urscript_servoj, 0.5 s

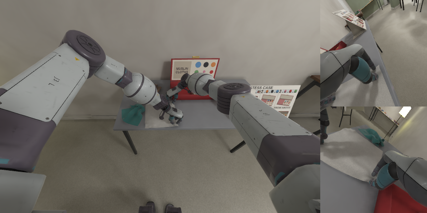R joints 82 16 -102 33 136 -64 -95, 826 -101 21, 0 2 -100, -9 100 2, 3, tips 21 41 153, 24 74 155, 9 55 93. L joints 105 9 -142 89 0 7 90, 599 -121 22, 1 -3 -100, -9 100 -3, 5, tips 22 -39 154, 24 -74 155, 9 -55 92. Torso joints 554. Base. Head 0 48. Camera 126 0 733, 67 0 -74, 0 -100 0
servoj([1.4359, 0.2792, -1.7736, 0.5774, 2.3779, -1.1120, -1.6643]) # right
rq_move(249) # right
set_thumb([0.021, 0.041, 0.153]) # right
set_index([0.024, 0.074, 0.155]) # right
set_middle([0.009, 0.055, 0.093]) # right
servoj([1.8329, 0.1583, -2.4751, 1.5512, -0.0052, 0.1205, 1.5756]) # left
rq_move(244) # left
set_thumb([0.022, -0.039, 0.154]) # left
set_index([0.024, -0.074, 0.155]) # left
set_middle([0.009, -0.055, 0.092]) # left
set_torso([0.554])
set_base([0.000, 0.000, 0.0000])
set_head([0.0004, 0.8366])

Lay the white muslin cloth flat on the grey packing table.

servoj([1.4336, 0.2766, -1.7710, 0.5698, 2.3800, -1.1147, -1.6702]) # right
rq_move(255) # right
set_thumb([0.021, 0.050, 0.153]) # right
set_index([0.026, 0.062, 0.155]) # right
servoj([1.8289, 0.1615, -2.4708, 1.5489, -0.0071, 0.1208, 1.5722]) # left
rq_move(255) # left
set_thumb([0.022, -0.049, 0.154]) # left
set_index([0.026, -0.063, 0.155]) # left
set_base([0.000, 0.000, -0.0001])
set_head([0.0020, 0.8364])
